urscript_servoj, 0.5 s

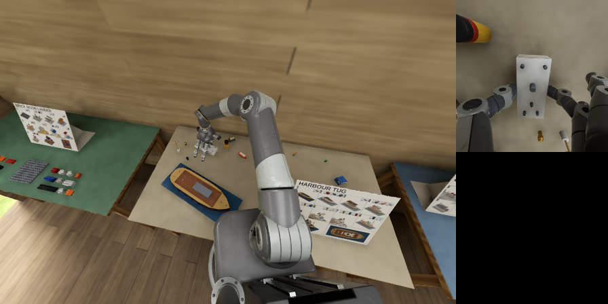R joints 4 70 37 75 -60 60 -117, 677 207 53, -3 2 -100, -80 60 4, 47, tips 0 -36 175, 30 101 174, 0 34 178, -30 100 174. Torso joints 888. Base. Camera 12 148 927, 57 -7 -82, -12 -99 0
servoj([0.0695, 1.2172, 0.6402, 1.3036, -1.0445, 1.0393, -2.0387])
rq_move(177)
set_thumb([0.000, -0.036, 0.175])
set_index([0.030, 0.101, 0.174])
set_middle([0.000, 0.034, 0.178])
set_ring([-0.030, 0.100, 0.174])
set_torso([0.888])
set_base([0.000, 0.000, 0.0000])

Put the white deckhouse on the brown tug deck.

servoj([0.0754, 1.1778, 0.6504, 1.3175, -1.0320, 1.0693, -2.0551])
rq_move(201)
set_thumb([0.000, -0.017, 0.170])
set_index([0.030, 0.097, 0.176])
set_middle([0.000, 0.006, 0.169])
set_ring([-0.030, 0.097, 0.176])
set_base([0.000, 0.000, 0.0001])
